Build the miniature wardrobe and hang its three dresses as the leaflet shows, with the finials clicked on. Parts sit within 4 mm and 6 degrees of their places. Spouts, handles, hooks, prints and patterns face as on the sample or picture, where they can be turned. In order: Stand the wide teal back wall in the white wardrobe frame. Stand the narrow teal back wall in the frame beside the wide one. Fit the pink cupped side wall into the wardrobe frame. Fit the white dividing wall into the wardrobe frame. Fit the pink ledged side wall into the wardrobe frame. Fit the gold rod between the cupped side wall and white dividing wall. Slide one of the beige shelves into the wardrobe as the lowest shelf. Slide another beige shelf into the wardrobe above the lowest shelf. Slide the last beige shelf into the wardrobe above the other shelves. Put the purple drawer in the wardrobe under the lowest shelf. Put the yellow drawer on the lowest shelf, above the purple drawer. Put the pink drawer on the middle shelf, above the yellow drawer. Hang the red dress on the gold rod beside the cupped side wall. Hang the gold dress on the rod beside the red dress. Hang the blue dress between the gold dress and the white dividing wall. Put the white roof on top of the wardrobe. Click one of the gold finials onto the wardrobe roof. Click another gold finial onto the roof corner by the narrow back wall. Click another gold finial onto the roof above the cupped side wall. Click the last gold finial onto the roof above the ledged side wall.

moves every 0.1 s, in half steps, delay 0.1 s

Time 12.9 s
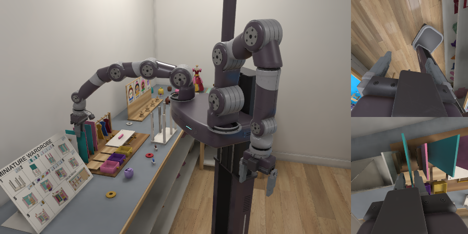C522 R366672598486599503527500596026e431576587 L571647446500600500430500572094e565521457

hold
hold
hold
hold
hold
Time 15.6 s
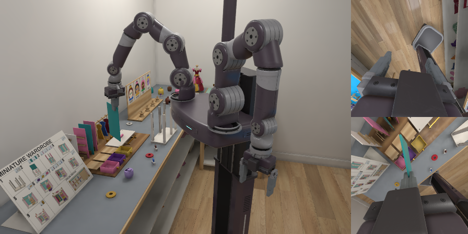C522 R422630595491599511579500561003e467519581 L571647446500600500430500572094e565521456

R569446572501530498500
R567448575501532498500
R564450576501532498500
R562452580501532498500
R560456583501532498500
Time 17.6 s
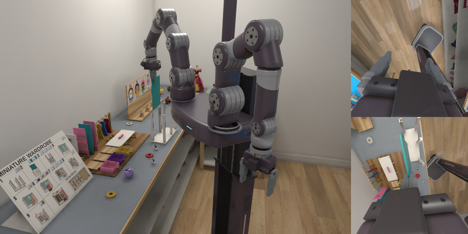C522 R467613669504599513594500467003e490516611 L571647446500600500430500572094e565521457

R500498500
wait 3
R497498496
hold
hold
R498500499
hold
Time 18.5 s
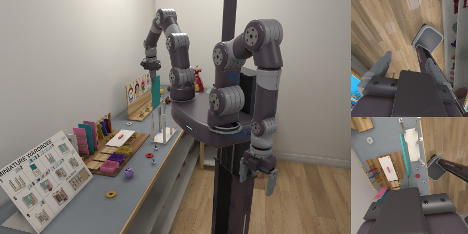C522 R466613669504599513594500467003e490516611 L571647446500600500430500572094e565521457

hold
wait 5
R495498504
R491498509
R491498509
R493498505
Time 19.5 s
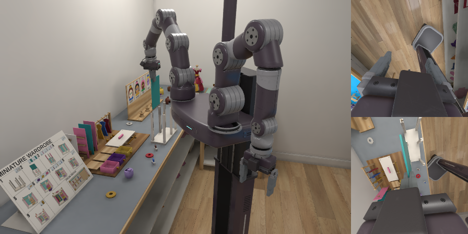C522 R465614671504599513594500467003e489516612 L571647446500600500430500572094e565521457

hold
hold
R501498498
hold
hold
hold
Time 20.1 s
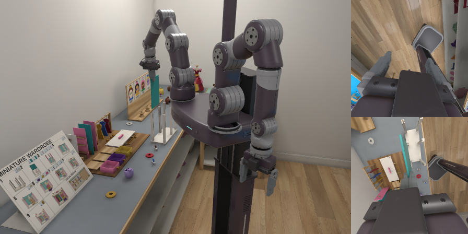C522 R465614672504599513594500467003e489517613 L571647446500600500430500572094e565521457

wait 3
R498504499
R498512499
R498518499
R499518497
R499518497
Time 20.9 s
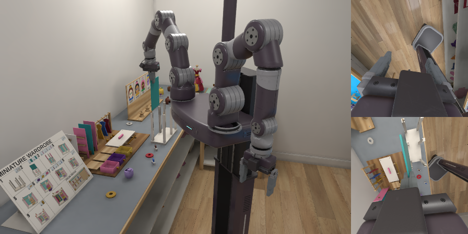C522 R464617672504599513594500467003e488518614 L571647446500600500430500572094e565521457

R501516498
R501512498
R498508499
R498506499
R498504499
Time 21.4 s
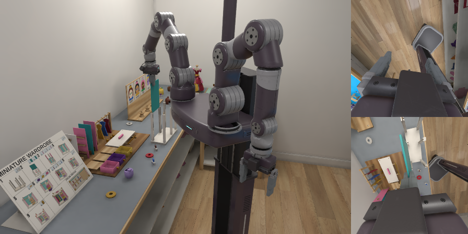C522 R464621672504599513594500466003e488520615 L571647446500600500430500572094e565521457

hold
hold
R501498498
hold
R499500497
R499512497
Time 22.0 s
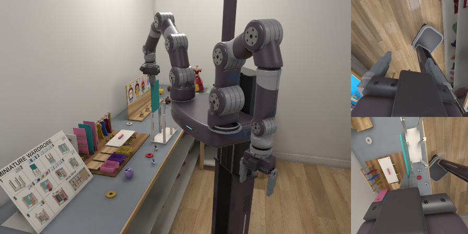C522 R465621672504599513594500467003e487520616 L571647446500600500430500572094e565521457

R498528499
R498548499
R498562499
R500572500
R500576500500500500500
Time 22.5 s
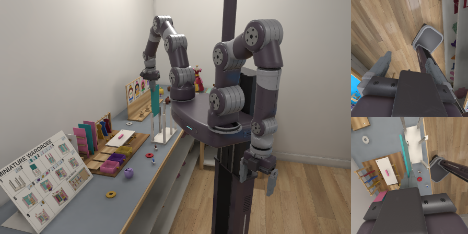C522 R464632672505599513594500466003e485525620 L571647446500600500430500572094e565521457

R497576501
R498578499
R498578499
R498578499
R497570501
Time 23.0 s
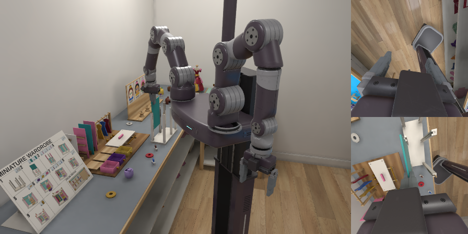C522 R465654672505599513594500466003e480539629 L571647446500600500430500572094e565521456

R497560501
R498544499
R501528498500500500500
R501514498
R498506499
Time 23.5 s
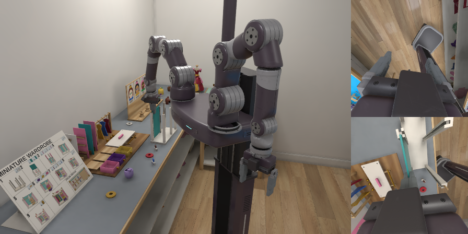C522 R465669672505599513594500466003e478550634 L571647446500600500430500572094e565521457

R498502499
hold
hold
R498500499500500500517
hold
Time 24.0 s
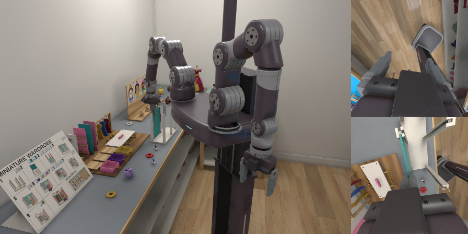C522 R465670672505599513594500466003e478551634 L571647446500600500430500572094e565521456

hold
hold
hold
hold
R501484498
R499468497
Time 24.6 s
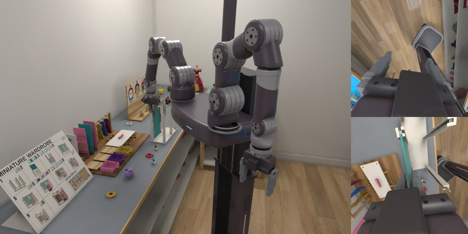C522 R464670672505599513594500466020e478551634 L571647446500600500430500572094e565521457

R498450495
R495442493500496500500
R482452486500490500500
R465468477501482498506
R449478469503474499500
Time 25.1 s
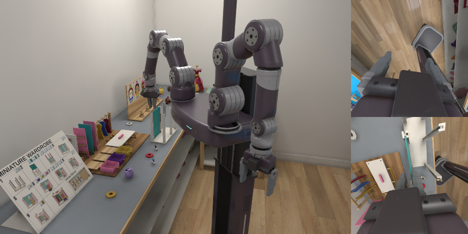C522 R463658671504599513595500470020e479542630 L571647446500600500430500572094e565521457

R438482463503468499500
R432482458503464499500
R430482457502462501500
R430488457502462501500
R426492459502462501500
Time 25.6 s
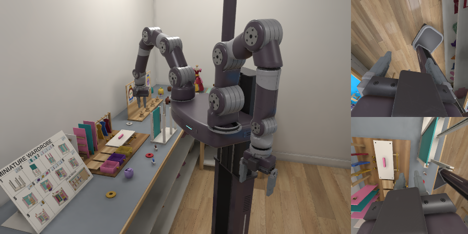C522 R446653661500599517600500500026e471537621 L571647446500600500430500572094e565521457

R425494461504462502500
R427496462504464502500
R428498460501464503500
R426500459501462503500
R425502461504462502500
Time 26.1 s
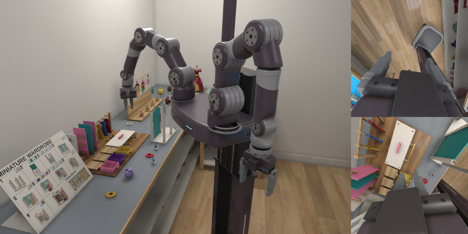C522 R426652650493598518594500535026e462538613 L571647446500600500430500572094e565521457

R427504462504462502500
R427504462503462504500
R425506463501464503500
R423508462501464503500
R421510461503462504500
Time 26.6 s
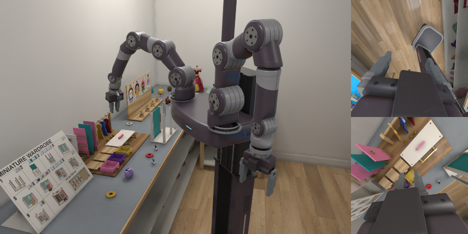C522 R405653639485597517575500566026e452542607 L571647446500600500430500572094e565521457

R421514461503462504500
R418518462500462504500
R417520461500464504500
R418522462500466504500
R431520468500470504500
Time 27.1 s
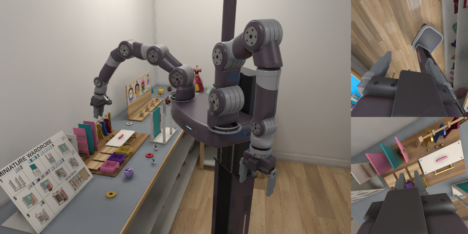C522 R383658628478597512547500588026e443553602 L571647446500600500430500572094e565521457

R447514477500476504500
R464508483501484503500
R478504491501490503500
R488502496501494503500
R495500497
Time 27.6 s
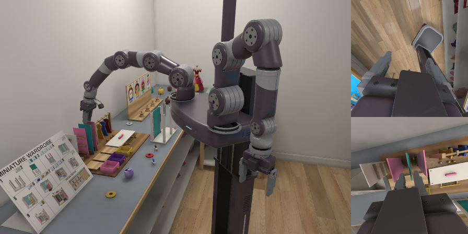C522 R369662622474596507528500596026e437564600 L571647446500600500430500572094e565521457

R499500497
hold
hold
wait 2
R504498502
hold
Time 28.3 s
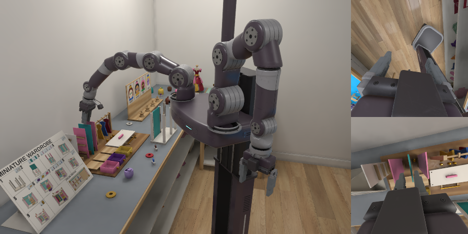C522 R368662622473596507528500596026e437565599 L571647446500600500430500572094e565521457

hold
R503496499
R503496499500498500500
hold
R502506501
R500516500
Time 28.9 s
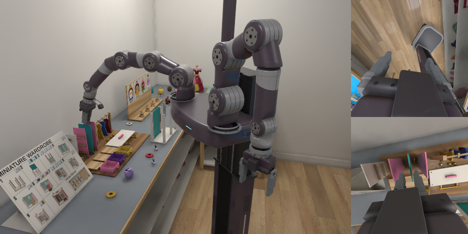C522 R369662622473596507527500596026e437564600 L571647446500600500430500572094e565521457

R497526501
R495532502
R497530501
R498522499
R501514498
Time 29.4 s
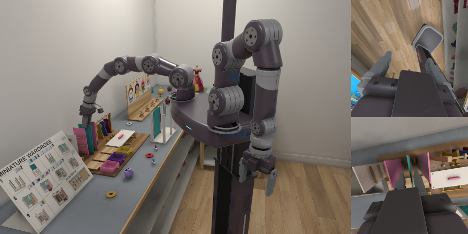C522 R368669622474596507527500596026e436572600 L571647446500600500430500572094e565521457

R503508499
R502504501
R500500500
hold
hold
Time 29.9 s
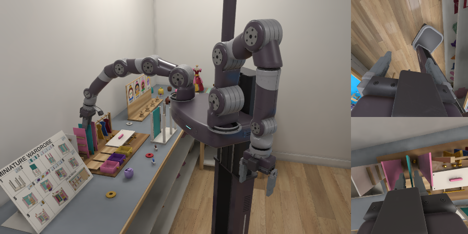C522 R367672622473596507527500596026e435574600 L571647446500600500430500572094e565521457

R503496499500500500474
hold
hold
hold
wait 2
R502484501
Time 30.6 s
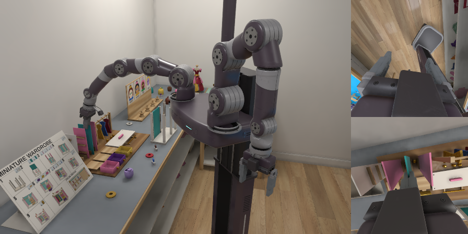C522 R367672622474596507527500596003e435574600 L571647446500600500430500572094e565521457

R503468499
R505452498
R513444498500502500500
R532446494500508500500
R552452491500514500500
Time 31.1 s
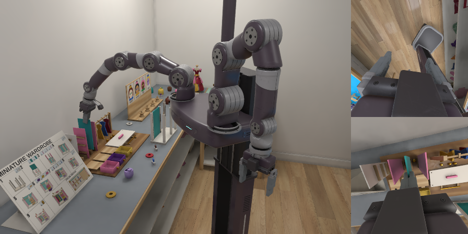C522 R369661622473596507528501596003e437565600 L571647446500600500430500572094e565521457

R572450488500520500500
R586444486501524498500
R594440488499526497500
R596440494499526497500e551412488 Le499500502
R596442502499528497500
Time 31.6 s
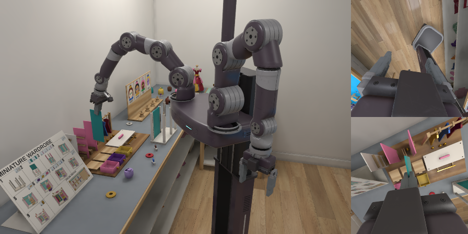C522 R390647619474596513547501588003e447541596 L571647446500600500431500572094e565521456

R593442512499530497500
R591444525499532497500
R590444540501532498500
R583446552501532498500
R579448561499532497500
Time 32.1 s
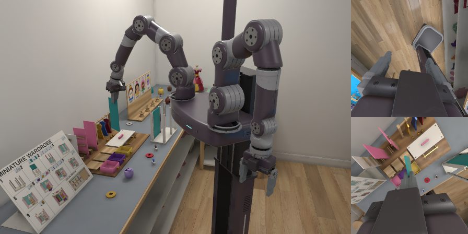C522 R414631626479596520570501571003e465523595 L571647446500600500430500572094e565521457

R574450570499532497500
R569452574501532498500
R566454577501532498500
R564456581501532498500
R564458585501532498500
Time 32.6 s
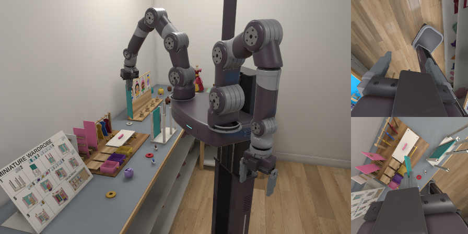C522 R433618646486596524588501548003e479514599 L571647446500600500430500572094e565521457

R563462587501532498500
R560464588501534498500
R562468589503534499500
R564474590503534499500
R565480588501536498500
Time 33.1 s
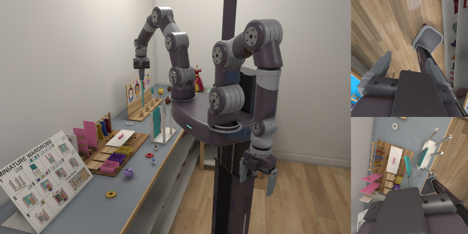C522 R450608670494596527598501519003e486513606 L571647446500600500430500572094e565521457

R566490586501538498500
R567502584503538499500
R565512579503536499500
R560520572503536499500
R551522558503530499500
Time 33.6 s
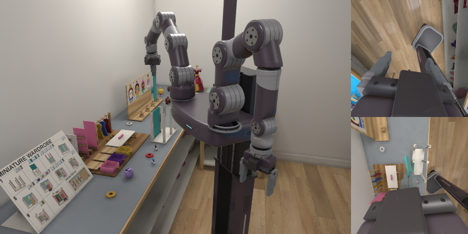C522 R467609693504596526599500484003e489519619 L571647446500600500430500572094e565521457

R540518545502524501500
R527512530500516500500
R516506517501510498500
R509502509503506499500
R504502505
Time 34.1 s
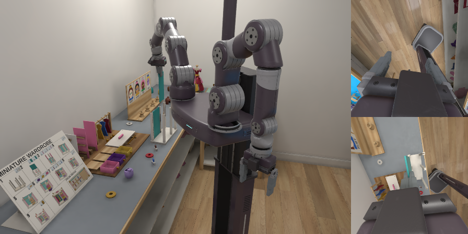C522 R475613702509596526595500468003e491526628 L571647446500600500430500572094e565521457

R502500501500502500500
hold
hold
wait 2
R497496496
R496496495
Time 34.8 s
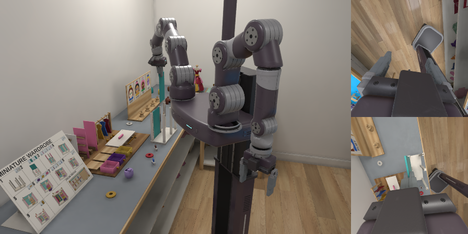C522 R476614703509596526594500466003e491527629 L571647446500600500430500572094e565521457

hold
hold
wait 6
R497504496
R495512497
R495516497
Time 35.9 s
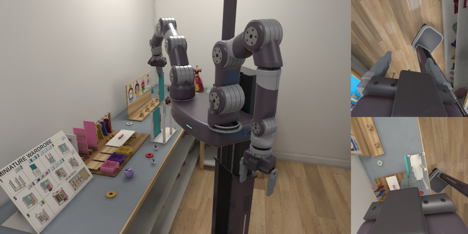C522 R475614703509596526594500466003e491527629 L571647446500600500430500572094e565521457

R496518498
R499520497
R499520497
R501514498
R501508498
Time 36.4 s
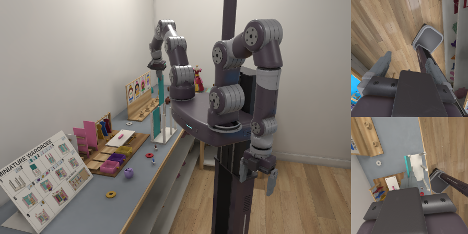C522 R475620703509596525594500466003e490530630 L571647446500600500430500572094e565521457

R499506497
R499504497
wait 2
R499498497
hold
R499500497
R499512497
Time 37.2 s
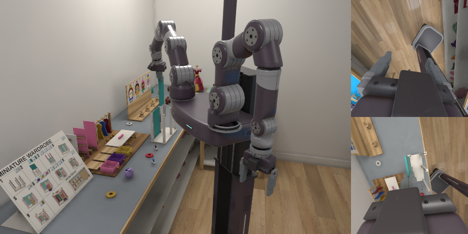C522 R475622703509596526594500466003e490530631 L571647446500600500430500572094e565521457

R499528497
R499546497
R498560499
R498570499
R498576499
